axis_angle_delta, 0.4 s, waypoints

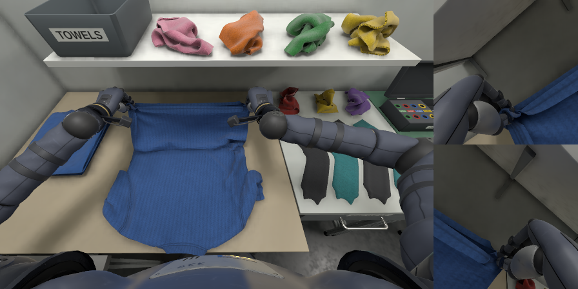R 607 -122 175, 57 3 -82, 82 4 57, 0, tips 15 40 124, 21 50 126, 3 45 125, -13 47 121, -28 49 110. L 608 323 174, 57 -3 -82, -82 4 -57, 0, tips 15 -41 124, 21 -51 126, 2 -48 126, -12 -47 122, -28 -88 109. Base. Head 0 54. Camera 123 0 597, 58 0 -81, 0 -100 0

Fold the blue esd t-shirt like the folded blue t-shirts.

right position: 6.0 0.0 -4.7; rotation: 0.01 1.00 -0.01 2.0; thumb: 0.5 3.5 -1.8; index: -0.3 -2.0 -0.9; middle: 0.3 -0.9 -0.5; little: 0.0 0.0 0.0
left position: 5.9 0.2 -4.6; rotation: 0.30 0.95 -0.05 1.6; thumb: 0.5 -3.2 -1.8; index: -0.2 2.0 -0.9; middle: 0.3 1.1 -0.6; ring: 0.0 0.0 0.0; little: 0.1 0.0 0.0
base: 0.0 0.0 0.0
